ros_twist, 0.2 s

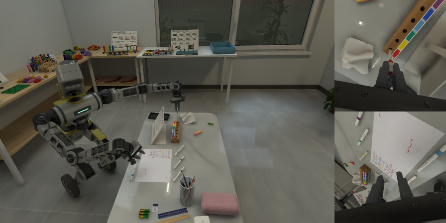R 540 78 141, -2 63 -77, -28 -74 -61, 29. L 409 619 172, 0 0 -100, -53 -85 0, 10. Base. Camera 1241 -480 919, -57 66 -49, 77 63 -4

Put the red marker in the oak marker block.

right_twist: {linear: {x: 0.000, y: 0.000, z: 0.000}, angular: {x: 0.00, y: 0.00, z: 0.00}}
right_gripper: {position: 0.029}
left_twist: {linear: {x: 0.000, y: 0.001, z: -0.031}, angular: {x: 0.00, y: 0.00, z: 0.00}}
left_gripper: {position: 0.000}
cmd_vel: {linear: {x: 0.000, y: 0.000}, angular: {z: 0.00}}
